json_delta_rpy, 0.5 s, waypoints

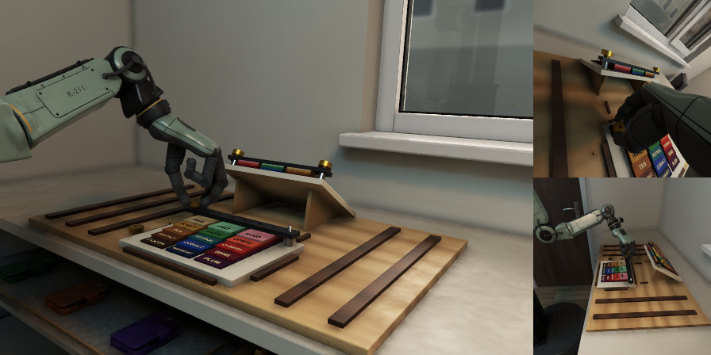R 564 -149 72, 1 0 -100, 44 -90 0, 17, tips 18 39 148, 31 74 149, 8 74 149, -13 52 67. Camera -167 -533 277, 93 31 -20, 32 -95 3

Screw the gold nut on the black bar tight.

{"arm": {"position": {"x": 1.0, "y": -0.4, "z": 0.5}, "rotation": {"roll": -0.3, "pitch": 0.1, "yaw": -32.1}, "grip": 0.16, "thumb": {"thumb_x": -2.6, "thumb_y": -1.1, "thumb_z": -0.4}, "index": {"index_x": -0.3, "index_y": 1.7, "index_z": 0.1}, "middle": {"middle_x": 0.1, "middle_y": 1.8, "middle_z": 0.0}, "ring": {"ring_x": 0.0, "ring_y": -0.6, "ring_z": -0.1}}}
